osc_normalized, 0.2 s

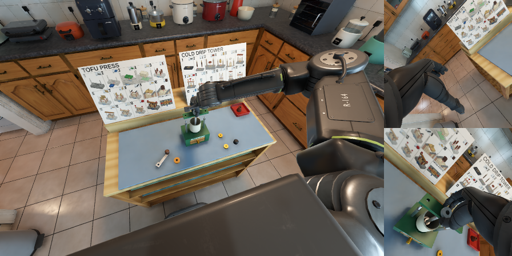R 517 -160 1009, 0 0 -100, 100 1 0, 23, tips 13 21 104, 21 56 105, 5 56 105, -9 36 47, -18 35 43. L 326 488 1186, 0 0 -100, -100 0 0, 81, tips 13 10 103, 18 -89 104, 3 -89 105, -11 -90 102, -24 -88 86. Base. Head -17 54. Camera 122 -20 1466, 56 -17 -81, -29 -96 0

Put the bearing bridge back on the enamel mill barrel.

[-0.003, 0.001, -0.093, 0.000, 0.000, 0.000, 0.81, 0.000, 0.000, 0.000, 0.000, 0.000, 0.000, 0.000, 0.000, 0.000, 0.000, 0.000, 0.000, 0.000, 0.000, 0.000, 0.000, 0.000, 0.000, 0.000, 0.000, 0.000, -1.00, 0.000, 0.000, 0.000, 0.000, 0.000, 0.000, 0.000, 0.000, 0.000, 0.000, 0.000, 0.000, 0.000, 0.000, 0.000, 0.000, 0.000, 0.000, 0.000, 0.000]
